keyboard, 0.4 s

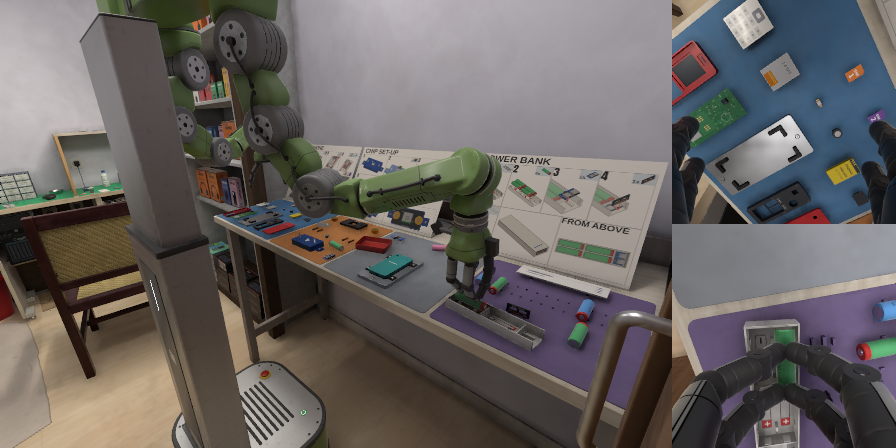R 260 363 561, 11 99 8, 81 -14 57, 0, tips 18 -5 147, 18 8 147, -18 6 147, -18 -6 147. L -312 271 1343, 0 100 0, 99 0 15, 126, tips 18 74 147, 18 -74 147, -18 -74 147, -18 74 147. Base. Camera 409, -2 34 94, 100 6 0

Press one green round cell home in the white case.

R> d2 f2 thumb 0 -1 0 index 0 1 1
